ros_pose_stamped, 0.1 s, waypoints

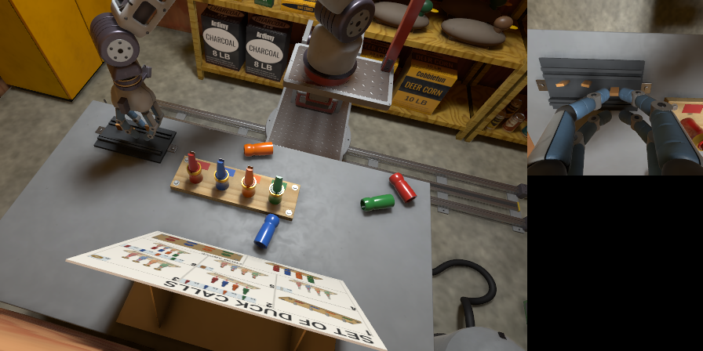R 738 -422 926, 6 0 -100, -6 100 0, 11, tips 18 -14 147, 18 13 147, -18 13 146, -18 -13 146. Camera 1188 -26 1583, -52 -8 -85, -26 96 6
pose: {position: {x: 0.7375, y: -0.4224, z: 0.9263}, orientation: {x: -0.029, y: 0.999, z: -0.001, w: 0.029}}
gripper: {position: 0.0111}
thumb: {thumb_x: 0.0184, thumb_y: -0.0144, thumb_z: 0.1471}
index: {index_x: 0.0184, index_y: 0.0127, index_z: 0.1467}
middle: {middle_x: -0.0184, middle_y: 0.0128, middle_z: 0.1462}
ring: {ring_x: -0.0184, ring_y: -0.0132, ring_z: 0.1464}

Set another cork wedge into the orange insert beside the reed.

pose: {position: {x: 0.7409, y: -0.4060, z: 0.9536}, orientation: {x: -0.029, y: 0.999, z: -0.003, w: 0.029}}
gripper: {position: 0.0081}
thumb: {thumb_x: 0.0184, thumb_y: -0.0129, thumb_z: 0.1468}
index: {index_x: 0.0184, index_y: 0.0108, index_z: 0.1461}
middle: {middle_x: -0.0184, middle_y: 0.0120, middle_z: 0.1462}
ring: {ring_x: -0.0184, ring_y: -0.0131, ring_z: 0.1464}
